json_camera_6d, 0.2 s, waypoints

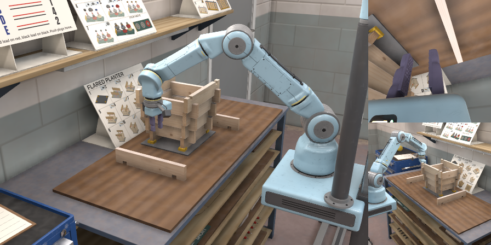R -112 19 1558, 0 92 39, -68 29 -68, 27. Base. Camera 795, 0 -92 -39
{"arm": {"position": [-0.112, 0.019, 1.558], "rotation": [0.737, 0.259, -0.625, -0.676, 0.288, -0.678], "gripper": 0.027}, "base": [0.000, 0.000, 0.000]}

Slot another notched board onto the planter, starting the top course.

{"arm": {"position": [-0.112, 0.057, 1.574], "rotation": [0.834, 0.218, -0.507, -0.552, 0.321, -0.770], "gripper": 0.027}, "base": [0.000, 0.000, 0.000]}
